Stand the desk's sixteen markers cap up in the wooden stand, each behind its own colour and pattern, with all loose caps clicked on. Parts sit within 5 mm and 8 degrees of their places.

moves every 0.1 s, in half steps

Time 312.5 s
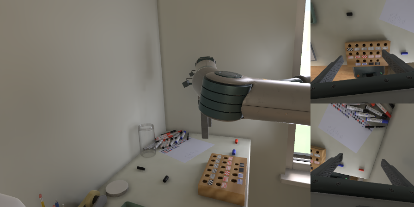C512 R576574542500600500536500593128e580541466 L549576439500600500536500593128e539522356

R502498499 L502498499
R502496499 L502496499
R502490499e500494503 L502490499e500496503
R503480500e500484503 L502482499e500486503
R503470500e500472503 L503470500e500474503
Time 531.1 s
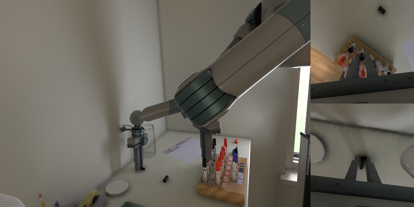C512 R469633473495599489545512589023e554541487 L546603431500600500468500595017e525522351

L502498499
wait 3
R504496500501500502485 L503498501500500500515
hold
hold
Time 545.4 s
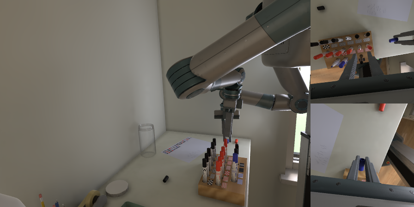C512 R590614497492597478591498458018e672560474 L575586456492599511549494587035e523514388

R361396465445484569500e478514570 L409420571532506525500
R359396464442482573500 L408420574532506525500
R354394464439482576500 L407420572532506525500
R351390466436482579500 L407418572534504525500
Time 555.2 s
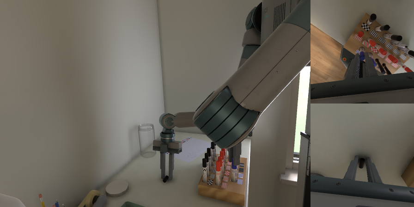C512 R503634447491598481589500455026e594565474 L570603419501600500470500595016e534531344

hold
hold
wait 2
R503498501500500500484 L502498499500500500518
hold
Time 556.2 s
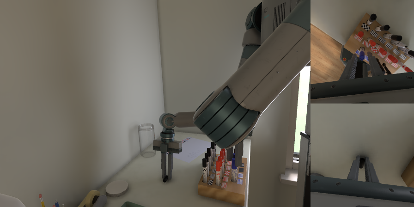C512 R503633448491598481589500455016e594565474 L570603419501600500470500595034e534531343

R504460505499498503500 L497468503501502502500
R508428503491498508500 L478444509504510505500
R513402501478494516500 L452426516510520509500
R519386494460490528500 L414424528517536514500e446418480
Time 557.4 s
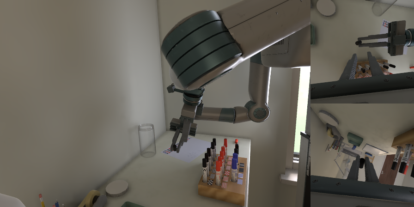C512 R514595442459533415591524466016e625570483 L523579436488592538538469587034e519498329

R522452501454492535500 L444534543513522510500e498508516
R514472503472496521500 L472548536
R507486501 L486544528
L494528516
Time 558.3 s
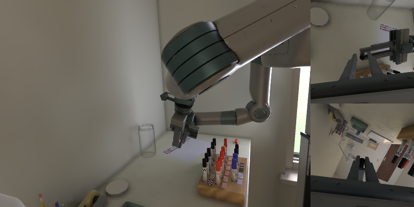C512 R516590442459514410589529464016e626570483 L517587442488590543545466583034e519502333

L503498501500500500465
hold
hold
hold
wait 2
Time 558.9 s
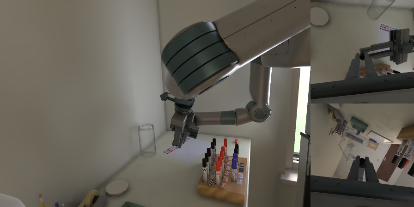C512 R516590442459513410589529464016e626570483 L517587442488590543545467583015e519502333

R502498499500500500530
hold
hold
hold
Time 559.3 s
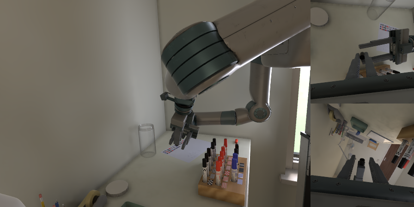C512 R516590442459514410589529464046e626570483 L518586442489590543545466583015e519502333

R504498505 L501496497
R512496517 L502488490
R523494538505502502500 L506478482498498501500
R548494567513506505500 L515472479496496500500
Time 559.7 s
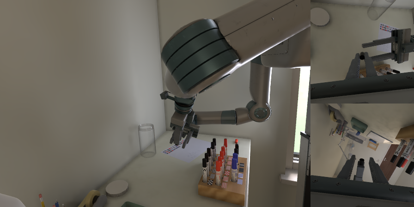C512 R518590446458515410588530464046e628570484 L518585441488590542544467583015e519501332

R571496591524510511500 L527472482492492497500
R598502608538516517500 L539482494489488494500
R613506617551522522500 L546492506486486493500
R623508621558524525500e666466512 L549502514483484492500
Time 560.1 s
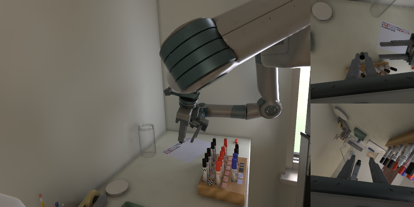C512 R532591462449528419582545463046e644569490 L523582440489592536538470587015e518500333

R624508623561526526500e668454496 L553506517483484492500e487512562
R624510623561526522500e663446485 L553508517483484492500
R624516617561526511500e653438476 L553508517483484492500
R624528608557528487500e631440470 L553508517485484491500
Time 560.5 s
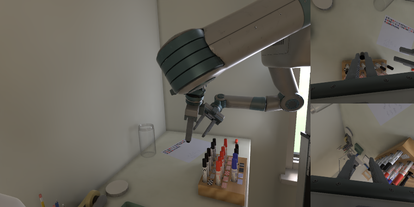C512 R551593481435546440572563471046e671561489 L531584443490596527529477593015e516502343

R623540600552532463500e600448464 L553506517485484491500
R624552593547538441500e565464459 L553506517485484491500
R625558590544542425500e534480457 L553506517483484492500
R629560589544544418500e506496458 L555506516483484492500
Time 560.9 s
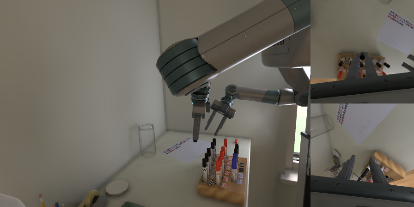C512 R570601495445576467583547471046e684554483 L539585445493598519520483597015e516505353

R631560588542546415500e485508465 L555506516483484492500
R635558588540546416500 L555506516483484492500
R636556586540544420500 L555506516485484491500
R636556584538536430500 L553506517485484491500
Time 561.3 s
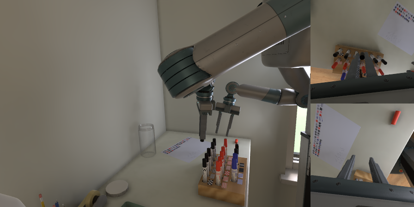C512 R591610509479598495589517458046e682555478 L547586448496599510511491599015e517509363

R631558583536526441500 L553508517486484493500
R628562580532516454500 L552514515486484493500
R620562577528510464500e532480515 L547520513487486495500
R601552564521504474500 L534528509490490496500
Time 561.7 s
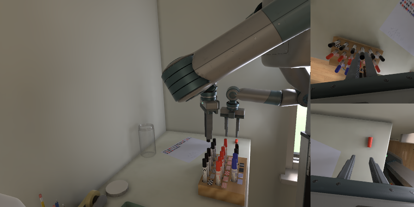C512 R610619522504599512587503451046e684554478 L554588450499600502503498600015e519513372

R578538550516502480500 L524530505
R547522528 L512524502
R523510512506500493500
hold
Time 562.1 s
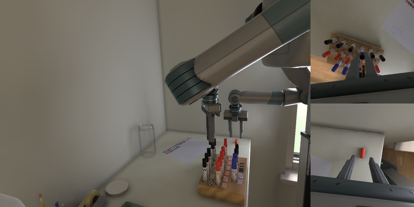C512 R617623527510598517587500451046e688552480 L556592451500600500501500600015e521516375

R504500498
hold
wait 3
L501498497
R501498497 L500498496
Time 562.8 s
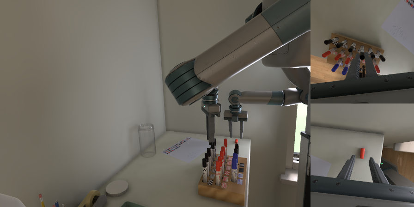C512 R618623527511598518587500451046e688551480 L556592451500600500501500600015e521516375

hold
hold
hold
R503500501500500500480
R508502514 L502504499
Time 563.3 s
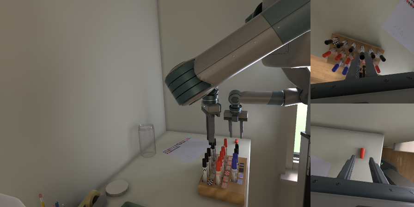C512 R618623527511598518587500451042e688551480 L556592451500600500501500600015e521516374

R517506530 L502508499
R524512540501498502500 L502516499
R524518542 L502522499
R520524531 L501524497
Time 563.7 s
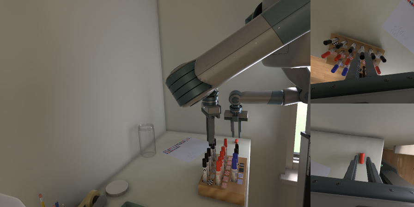C512 R620625532510598518587500451026e689550483 L556594451500600500501500600015e522517374

R513528521 L502522495e503506497
R509532511 L501520493
R505534507 L501520493
R504530505 L499518494
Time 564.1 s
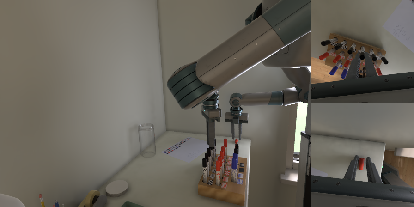C512 R622630535510598518587500452026e689550484 L556598450500600500501500600015e522518374

R503524503 L501516497
L502510504
L502506510
L502502514
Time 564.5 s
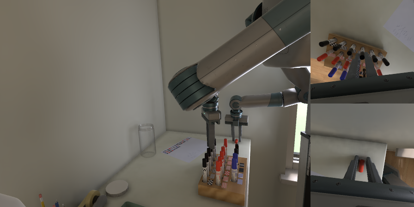C512 R622633535510598518587500452026e689551484 L556600451500600500501500600015e523519374

L502500514
L502500510
hold
L502502495
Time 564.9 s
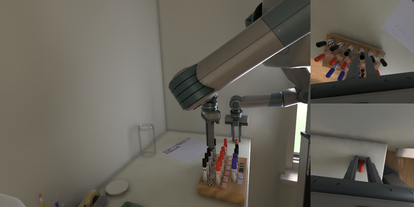C512 R622633535510598518588500452026e689551483 L556600453500600500501500600015e523520376

L502504488
L503508486
L502508488
L501506491
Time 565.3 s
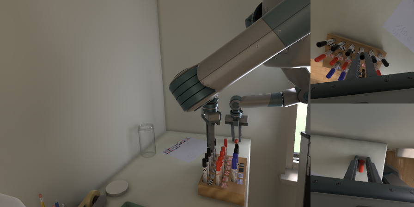C512 R622633535510598518587500452026e689551483 L556602451500600500501500600015e524520374

hold
hold
L501502497
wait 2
L501510497
L501516497
L501522497
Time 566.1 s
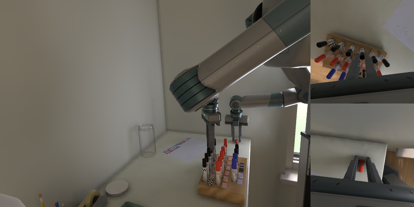C512 R622633535510598518587500452026e689551484 L556602451500600500501500600015e524520374

L503524497
hold
hold
L502516495499498498500
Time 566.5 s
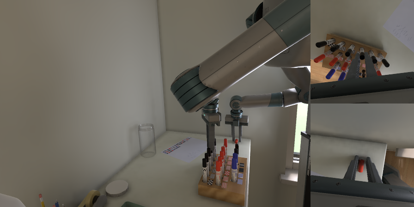C512 R622633535510598518587500452026e689551484 L556602451500600500501500600015e524521374

L502508495
hold
L502506495
hold
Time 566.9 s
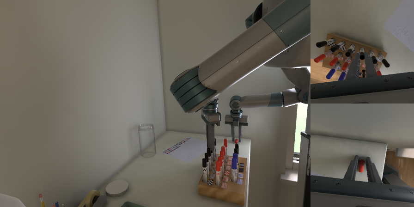C512 R622633535510598518587500452026e689551484 L556602451500600500501500600015e524521374

hold
hold
L502498499500500500500
hold
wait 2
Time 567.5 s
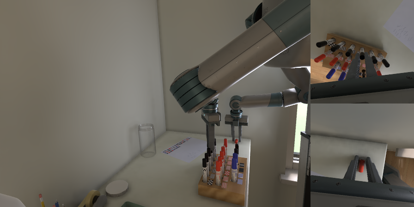C512 R622633535510598518587500452026e689551484 L556602451500600500501500600015e524521374

R502500499500500500483 L501500497500500500518
hold
hold
hold
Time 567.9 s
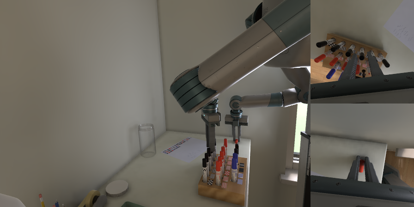C512 R622633535510598518587500452016e689551484 L556602451500600500501500600033e524521374

R501494497 L502494499
R500478496 L504480498
R493456490498500501504 L501462502503502501500
R478430479492500508500 L501440513505510502500
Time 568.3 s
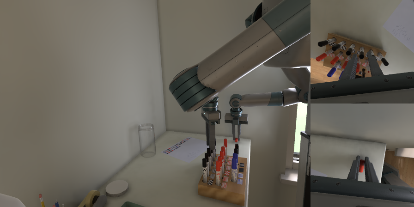C512 R621630535510598518588500452016e689551483 L556599451500600500501500600033e524520374

R453410466485500515500 L497430528510518504500
R422402450473500529500e490508513 L494430548517530504500
R393402437464502539500e477516516 L492438564522536506500e479456522
R371408427455502547500 L493444575525542507500
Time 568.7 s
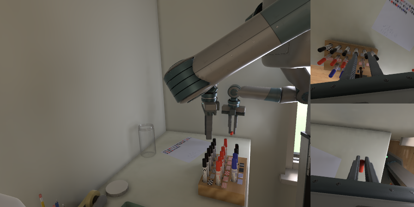C512 R609616527495600504587506450016e688551484 L555589459499600509516491598033e520515376

R357416419450502552500 L492448579525544507500
R351422416447502555500 L492448579527546508500
R344424414444502558500 L492448579527546508500
R341422411443502561500 L494446579527546508500
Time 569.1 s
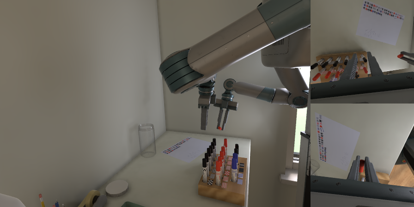C512 R586604515467592477583516446016e680556485 L554581471499597523540479589033e518509380

R335420409440502564500 L494448579527546508500
R335418409440504564500 L494448579527546508500e487464516
R347420417443504561500 L496454578527544506500
R376432433454504550500 L496466573525540507500
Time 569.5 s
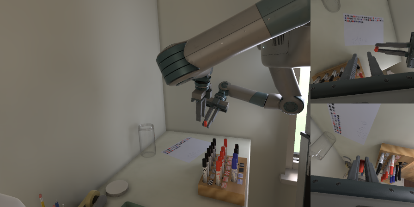C512 R561592501440565453575525438016e668562481 L553574484502593536561470573033e516504382

R412450452467502536500 L500490567519532505500
R451470471481502521500 L503524558512522503500
L505546548
L506554534
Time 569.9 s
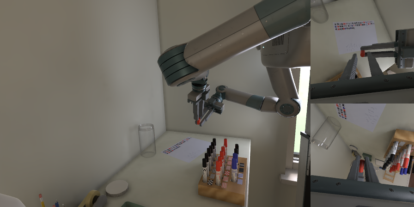C512 R552587497433552447571526435016e662565477 L553577493506591542570467563033e517504386

L506544524503502501500
hold
L502512504
hold
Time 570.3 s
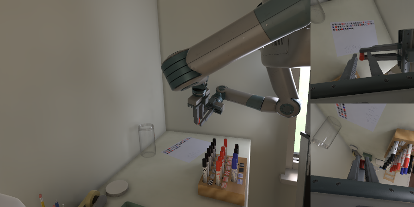C512 R552587497432551447571526435016e661565477 L553581495505590542570466563033e520508388

hold
hold
R502498499 L501498497500500500466
hold
L501498497
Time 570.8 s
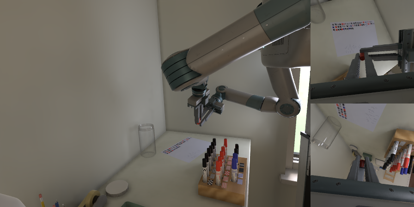C512 R552587497432552447571526435016e661565477 L553582496505590542570466563015e520508388

hold
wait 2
R501498497500500500530
hold
hold
